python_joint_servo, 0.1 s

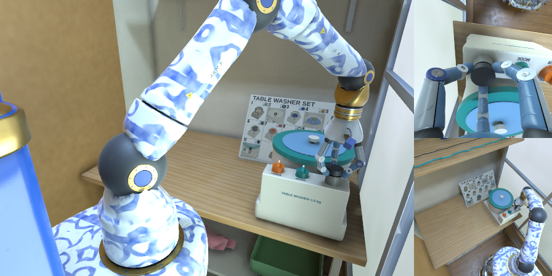R joints 35 36 -6 87 4 58 -110, 466 -324 210, 0 0 -100, 37 93 0, 34, tips 0 -26 146, 22 13 146, -20 12 147. Torso joints 589. Base. Camera -246 -285 569, 83 40 -39, 43 -90 0
arm.servo_j([0.607, 0.623, -0.098, 1.510, 0.069, 1.009, -1.913])
arm.gripper.move(0.034)
arm.move_thumb(0.000, -0.026, 0.146)
arm.move_index(0.022, 0.013, 0.146)
arm.move_middle(-0.020, 0.012, 0.147)
torso.move(0.589)
base.move(0.000, 0.000, 0.000)

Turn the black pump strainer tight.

arm.servo_j([0.533, 0.628, -0.207, 1.512, 0.142, 1.012, -1.468])
arm.gripper.move(0.019)
arm.move_thumb(0.000, -0.012, 0.140)
arm.move_index(0.002, 0.002, 0.137)
arm.move_middle(-0.001, 0.000, 0.137)
